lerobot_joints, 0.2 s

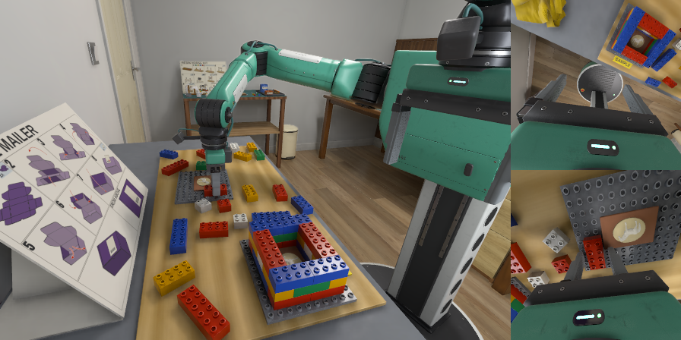R joints 109 56 -123 106 -85 71 -115, 562 -339 37, 0 -1 -100, -33 -95 0, 46. L joints 108 40 -83 118 -69 100 -99, 454 133 260, 0 0 -100, 0 -100 0, 110. Torso joints 521. Base. Camera 799 264 389, -47 -77 -42, -86 51 3
{"right_j1.pos": 108.6, "right_j2.pos": 56.3, "right_j3.pos": -122.7, "right_j4.pos": 105.7, "right_j5.pos": -85.0, "right_j6.pos": 70.9, "right_j7.pos": -115.4, "right_grip.pos": 42, "left_j1.pos": 107.6, "left_j2.pos": 39.6, "left_j3.pos": -82.7, "left_j4.pos": 118.0, "left_j5.pos": -69.2, "left_j6.pos": 99.6, "left_j7.pos": -99.0, "left_grip.pos": 100, "t1.pos": 521.3, "forward.pos": 0.0, "left.pos": 0.0, "turn_left.pos": 0.0}

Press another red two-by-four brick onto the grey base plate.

{"right_j1.pos": 108.9, "right_j2.pos": 56.4, "right_j3.pos": -122.6, "right_j4.pos": 105.7, "right_j5.pos": -84.8, "right_j6.pos": 71.2, "right_j7.pos": -115.4, "right_grip.pos": 42, "left_j1.pos": 107.6, "left_j2.pos": 39.6, "left_j3.pos": -82.7, "left_j4.pos": 118.0, "left_j5.pos": -69.2, "left_j6.pos": 99.6, "left_j7.pos": -99.0, "left_grip.pos": 100, "t1.pos": 521.4, "forward.pos": -0.1, "left.pos": 0.0, "turn_left.pos": 0.0}
